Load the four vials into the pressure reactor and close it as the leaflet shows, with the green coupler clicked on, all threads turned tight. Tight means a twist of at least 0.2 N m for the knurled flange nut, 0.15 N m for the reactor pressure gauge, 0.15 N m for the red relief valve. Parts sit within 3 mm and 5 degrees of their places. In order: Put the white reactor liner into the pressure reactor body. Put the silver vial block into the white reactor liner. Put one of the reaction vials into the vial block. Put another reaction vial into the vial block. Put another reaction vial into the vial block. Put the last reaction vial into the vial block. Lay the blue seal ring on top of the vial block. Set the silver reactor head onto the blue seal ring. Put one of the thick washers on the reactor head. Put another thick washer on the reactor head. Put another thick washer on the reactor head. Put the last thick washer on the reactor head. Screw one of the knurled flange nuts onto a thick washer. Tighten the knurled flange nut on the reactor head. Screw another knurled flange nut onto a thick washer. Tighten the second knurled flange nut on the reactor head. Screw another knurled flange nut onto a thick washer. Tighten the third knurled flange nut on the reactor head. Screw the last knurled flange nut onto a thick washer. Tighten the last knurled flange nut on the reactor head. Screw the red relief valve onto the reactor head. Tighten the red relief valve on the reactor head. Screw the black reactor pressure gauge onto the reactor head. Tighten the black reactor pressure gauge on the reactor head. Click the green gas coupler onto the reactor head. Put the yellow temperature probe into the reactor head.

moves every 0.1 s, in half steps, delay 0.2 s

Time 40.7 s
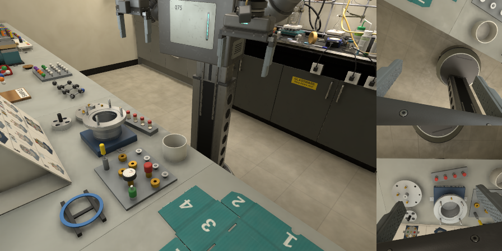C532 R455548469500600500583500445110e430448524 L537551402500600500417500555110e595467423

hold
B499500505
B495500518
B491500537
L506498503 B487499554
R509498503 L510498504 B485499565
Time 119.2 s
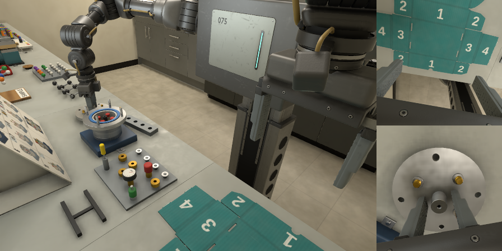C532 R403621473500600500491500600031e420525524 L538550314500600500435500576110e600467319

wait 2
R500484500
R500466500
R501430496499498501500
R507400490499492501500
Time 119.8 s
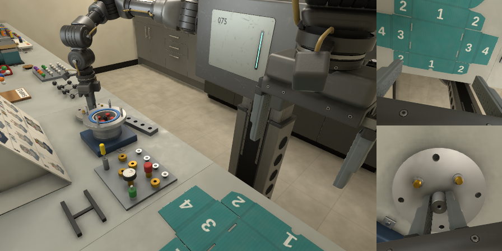C532 R403621473501600500491500600021e420525525 L538551314500600500435500576110e600467319

R515372478499482501500e509450503
R522374468500472500500e505434488
R527388454499456501500e503426473
R535408445499444501500e501426460
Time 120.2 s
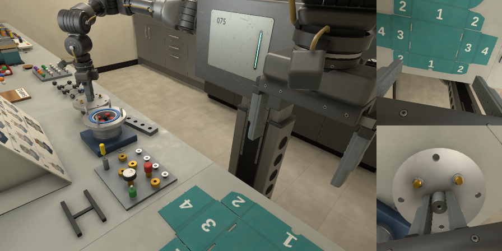C532 R404606472501600500486500599021e421519527 L537550315500600500435500576110e600467319

R542428438499436501500e500432448
R544444435500434500500e497444445
R546460433500432500500e494458439
R544470435499432501500e495466441
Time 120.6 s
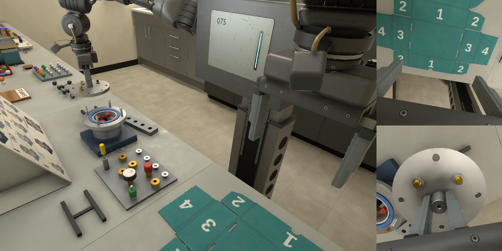C532 R411588461501600500447500585021e421503517 L537550314500600500435500576110e600467319

R543478433499432501500e495470435
R544484435499434501500e496474434
R544486435500434500500e496476431
R546488436500434500500e499478431
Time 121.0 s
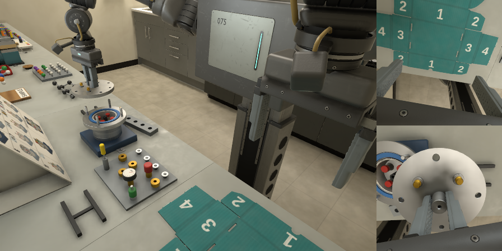C532 R419584447500600500414500551021e420498504 L537550314500600500435500576110e600467319

R543494436500434500500e500482429
R543504439497436500500e503488429
R531512455500454500500e499498445
R520514475500472500500e497506465
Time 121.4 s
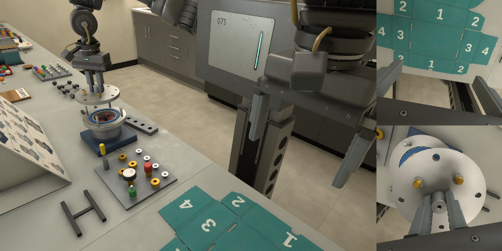C532 R427584436500600500401500512021e419495493 L537551314500600500435500576110e600467319

R508506491e498506485
Re501498499
R501490501
hold
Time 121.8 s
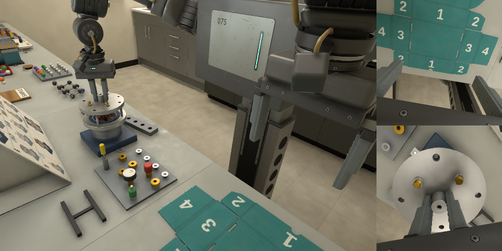C532 R431589429500600501401500489021e418497485 L537551314500600500435500576110e600467319

hold
hold
hold
hold
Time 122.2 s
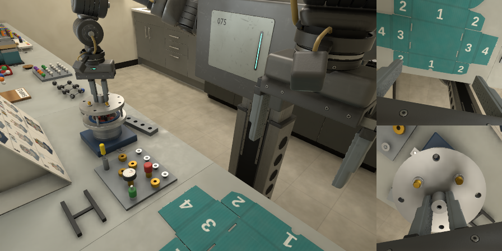C532 R431589429500600500401500489021e419497485 L537551314500600500435500576110e600467319

hold
R504488501
R506488500
hold
hold
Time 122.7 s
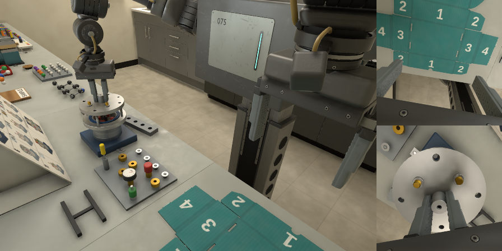C532 R431589430500600500401500489021e419497485 L537551314500600500435500576110e600467319

hold
R503496503500498500500
R503504503
R503508500
R503504500
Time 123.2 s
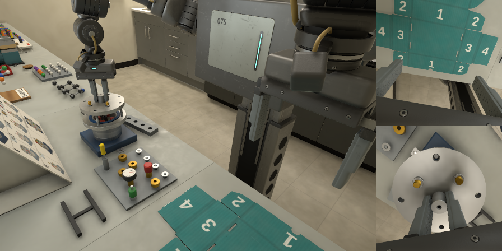C532 R431589430500600500401500488021e418497485 L537551314500600500435500576110e600467319

R503498500
hold
hold
hold
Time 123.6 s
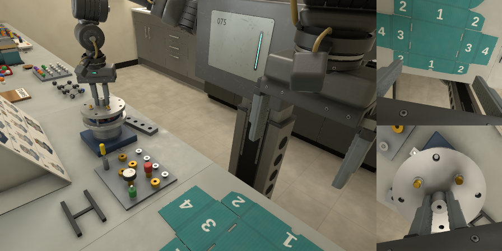C532 R431592430500600500401500488021e418499484 L537551314500600500435500576110e600467319

R503496500
R503506500e498504496
R501516501e497510494
R501520501e496514496
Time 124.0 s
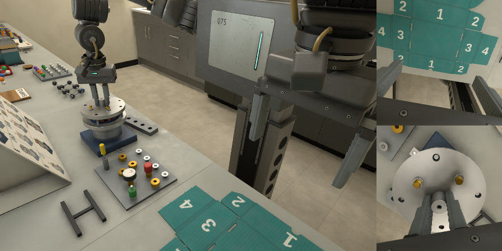C532 R431593429500600500401500488021e417500484 L537551314500600500435500576110e600467319

R503514503e498514493
R504504501e500502497
Re501498499
R503490500
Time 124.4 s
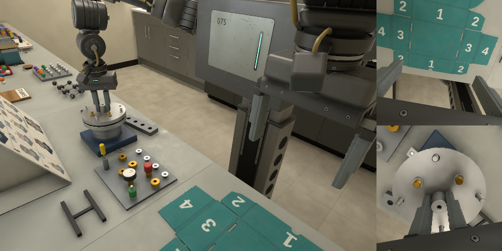C532 R431598430500600500401500488021e416503483 L537551314500600500435500576110e600467319

hold
hold
R503500500500500500511
hold
hold
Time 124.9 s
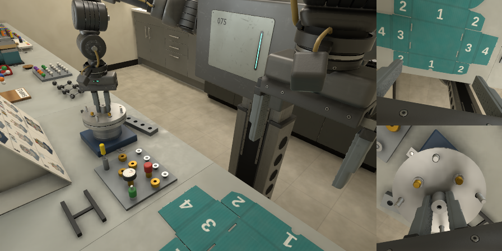C532 R431598430500600500401500488021e416503482 L537551314500600500435500576110e600467319

R500500503
hold
hold
hold
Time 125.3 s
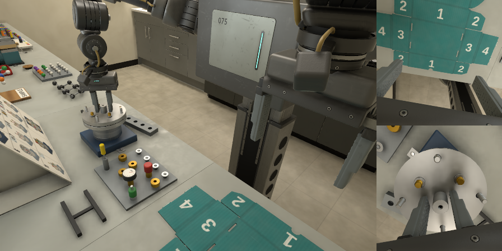C532 R432598429500600500401500488032e416503483 L538551314500600500435500576110e600467319

hold
hold
hold
hold
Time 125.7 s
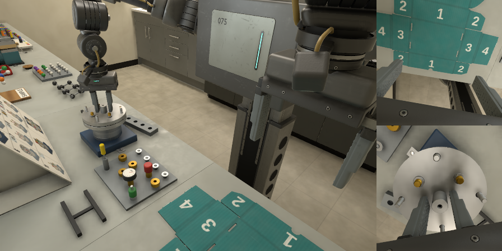C532 R432598430500600500401500488032e416503483 L538551314500600500435500576110e600467319

R499500499
R499500499
hold
hold
R500486500e504484504
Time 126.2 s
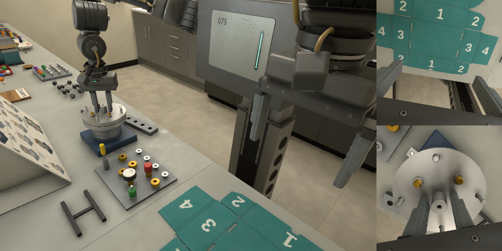C532 R431598429500600500401500488032e416503482 L538551314500600500435500576110e600467319

R500468500e509474505
R507442496e514460505
R515430490500502500497e517454502
R536448476500506500500e516462480
R555480461500510500500e512478451
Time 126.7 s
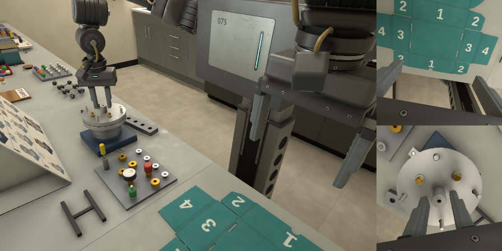C532 R432591429500600500401500488032e419496483 L538550314500600500435500576110e600467319

R570516451500512500500e509498423
R577536444500514500500e508510409
R582548445500514500500
R580552446500514500500
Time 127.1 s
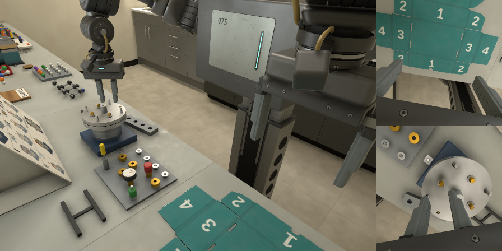C532 R443588421500600500400500495029e421494470 L538550314500600500435500576110e600467319

R573562451499512499500
R561574458499510499500
R540588472499506499500
R522592485500504500500e504570449
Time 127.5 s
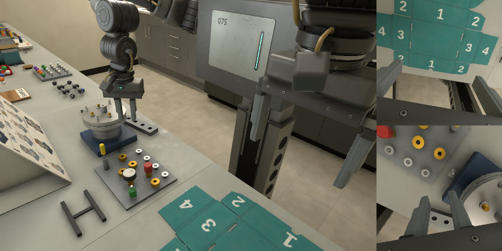C532 R457598412500600500400500504029e424500454 L538550314500600500435500576110e600467319

R507574496
R501548501
R500522500
R500508503
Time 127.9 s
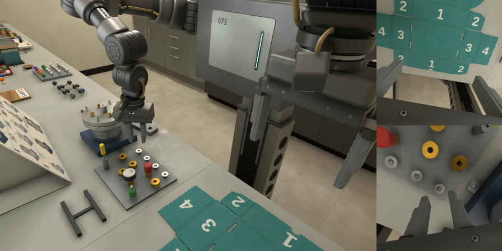C532 R463616407500600500400500507029e425515442 L538551314500600500435500576110e600467319

R500500500
hold
hold
R499510501
R499522501
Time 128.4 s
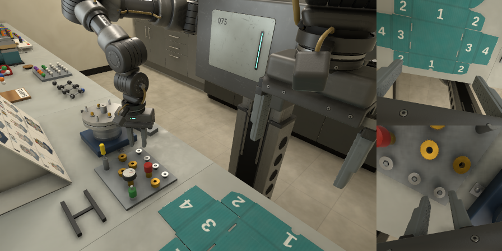C532 R463618408500600500400500507029e425516442 L538551314500600500435500576110e600467319

R499532501
R500530500
R500518500
hold
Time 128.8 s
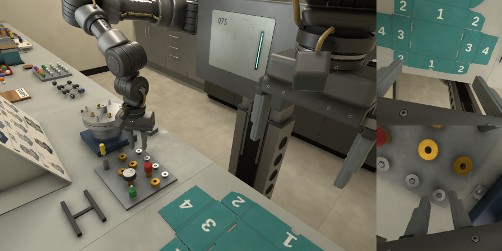C532 R462622408500600500400500507029e424520441 L538550314500600500435500576110e600467319

R500500500
R500500500500500500471
hold
hold
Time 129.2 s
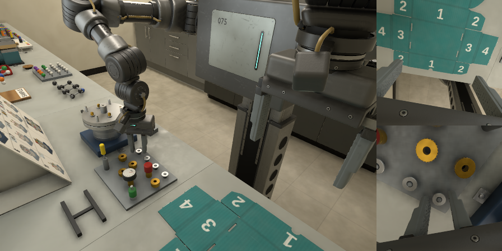C532 R463624408500600500400500507029e424521441 L538550314500600500435500576110e600467319

hold
hold
hold
hold
hold
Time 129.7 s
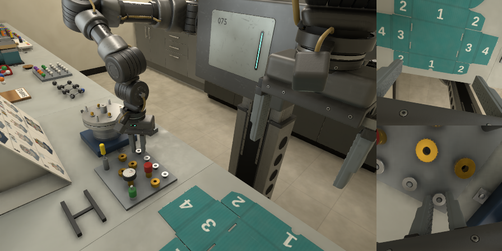C532 R463624408500600500400500507019e424521441 L538551314500600500435500576110e600467319

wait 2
R500484500
R500464500
R497436503
R493414510e501426528
R485402519500502500500e499414545
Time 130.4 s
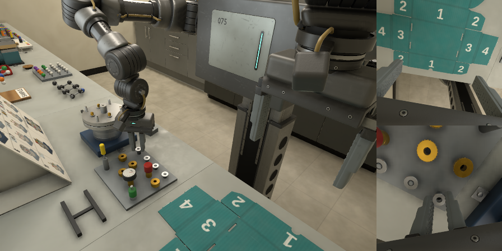C532 R462621408500600500400500507019e424519442 L538551314500600500435500576110e600467319

R476400529e495416564
R463410545501504499500e489430582
R451422558501504499500e486444600
R439444571500506500500e481462614
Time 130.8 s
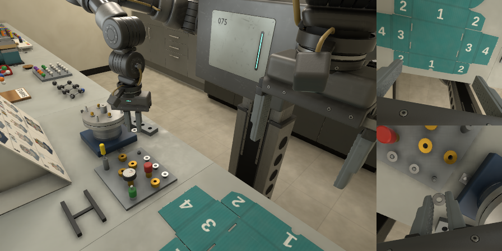C532 R460603411500600500400500508019e424503451 L538551314500600500435500576110e600467319

R433464577500506500500e483482615
R429478582501506501500e483496615
R431488583501506501500e487508614
R432500582500506500500e493516611
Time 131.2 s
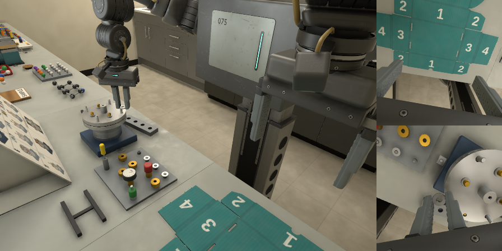C532 R447589426500600499401500512019e420495479 L538550314500600500435500576110e600467319

R435510576500506500500
R454522553
R476524529
R492518509
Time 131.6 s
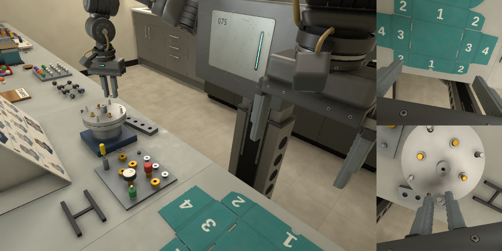C532 R434590442500600499401501516019e418499498 L538550314500600500435500576110e600467319

hold
hold
hold
hold
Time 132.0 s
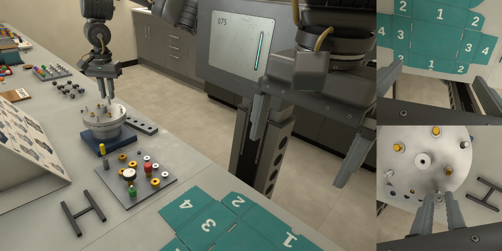C532 R432593444500600500401500516019e418501499 L538551314500600500435500576110e600467319

hold
hold
hold
hold
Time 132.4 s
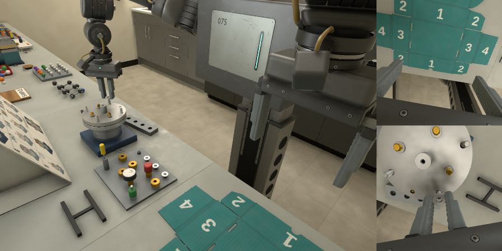C532 R432593444500600500401500516019e418501499 L538550314500600500435500576110e600467319

R501498499
hold
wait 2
R501506501
R501512501
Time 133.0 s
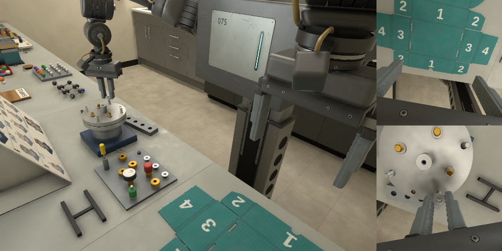C532 R432593444500600500401500516019e418501499 L538550314500600500435500576110e600467319

R501514501
R500510500
hold
hold
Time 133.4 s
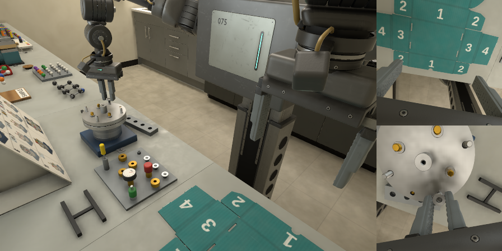C532 R432595444500600500401500516019e417502498 L538550314500600500435500576110e600467319

hold
R501506499
R501508499
hold
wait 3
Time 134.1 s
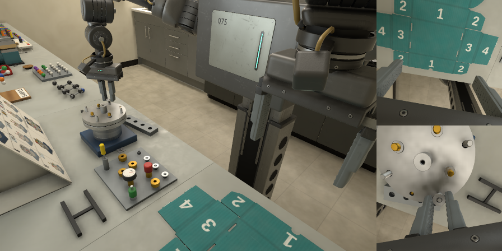C532 R432596444500600500401500516019e417503498 L538550314500600500435500576110e600467319

hold
R501506499
R501514499
R501518499
R501516499
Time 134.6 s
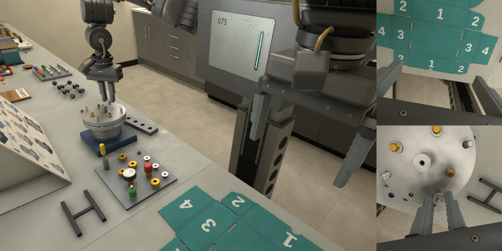C532 R432597444500600500401500516019e417504498 L538550314500600500435500576110e600467319

hold
hold
hold
R501500499500500500510
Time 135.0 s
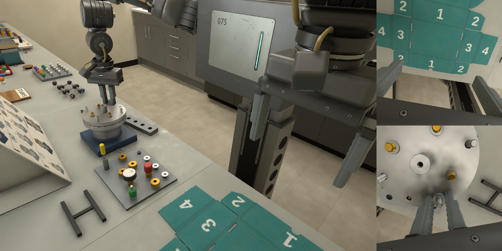C532 R432599444500600500401500516019e416505497 L538550314500600500435500576110e600467319

R501500499500500500509
hold
hold
hold
hold
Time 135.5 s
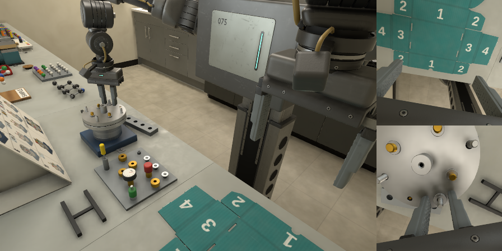C532 R432599444500600500401500516028e416505497 L538551314500600500435500576110e600467319

hold
hold
R499500501
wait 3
R500486500
R504470496
R515450484500502500500
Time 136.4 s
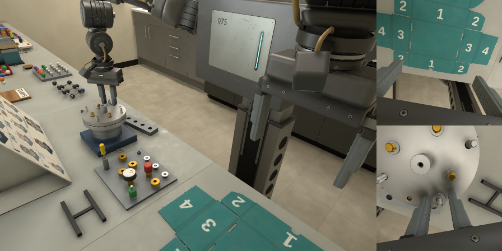C532 R432599444500600500401500516028e416505498 L538551314500600500435500576110e600467319

R529440466500504500500
R548452443500506500500e513450436
R563476427501506499500e512460405
R571502418501508499500e512478385
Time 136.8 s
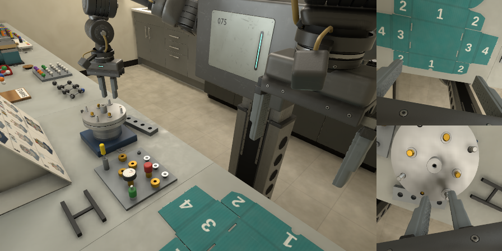C532 R437588438500600500402500518028e419497492 L538550315500600500435500576110e600467319

R571516418500508500500
R569528420500508500500
R568532421499506499500
R565538424499506499500
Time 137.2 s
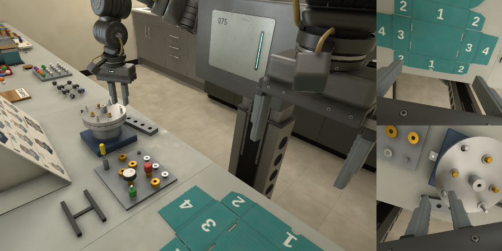C532 R451591422500600501403499524028e421495468 L538551314500600500435500576110e600467319

R564546426499508499500e529530393
R560558430500508500500
R554568439500506500500
R542576452
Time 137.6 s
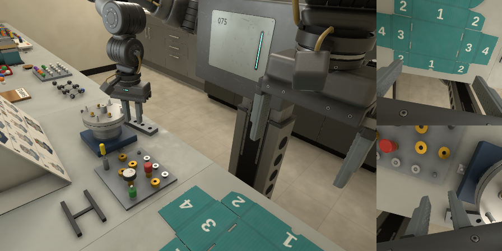C532 R464600407500600501404500529028e427501446 L538550314500600500435500576110e600467319

R530580465497502500500
R516566482497502500500
R508546494
R501522499
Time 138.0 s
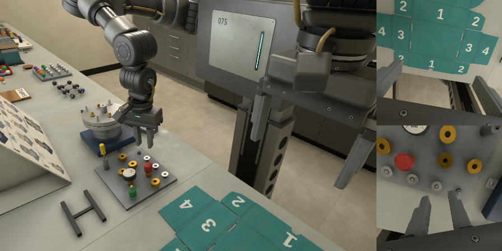C532 R470615399500600500405500530028e431514433 L538551314500600500435500576110e600467319

hold
hold
hold
R500512500
R499524499
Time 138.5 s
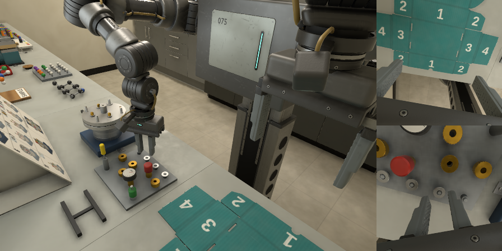C532 R471618399500600500405500531028e431517432 L538550314500600500435500576110e600467319

R499530499
R499528499e505516491
R500518500e503508494
hold
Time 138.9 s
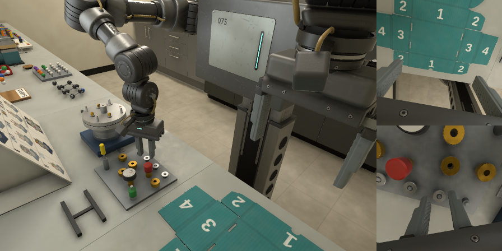C532 R470622398500600500405500530028e431521431 L538551314500600500435500576110e600467319

hold
R499500501500500500472
hold
R500500500
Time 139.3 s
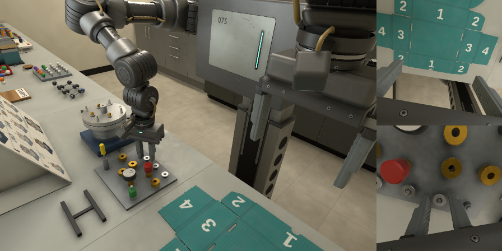C532 R470624398500600500405500530028e431521431 L538550314500600500435500576110e600467319

hold
hold
hold
R500484500
R499464501
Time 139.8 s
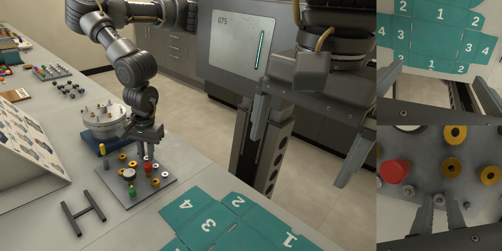C532 R470624398500600500405500530019e431521431 L538550314500600500435500576110e600467319

R494434503
R489412509500502500500
R475400515
R458400524
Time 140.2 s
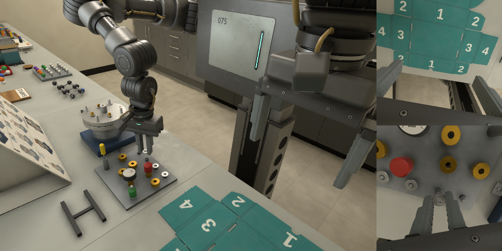C532 R469613399500600499405500531019e430512434 L538551314500600500435500576110e600467319

R440416535501504499500e480432580
R425430542
R415448550500506500500
R407462553501506501500
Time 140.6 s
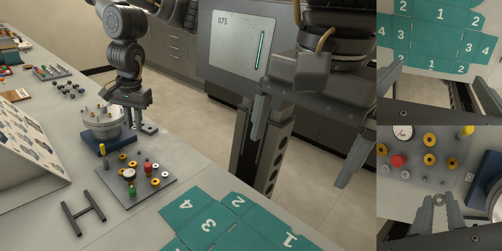C532 R461596404500600500406500533019e427500445 L538551314500600500435500576110e600467319

R404478556501506501500
R401486556501506501500e479496590
R399492556500506500500e483500588
R401496556500506500500
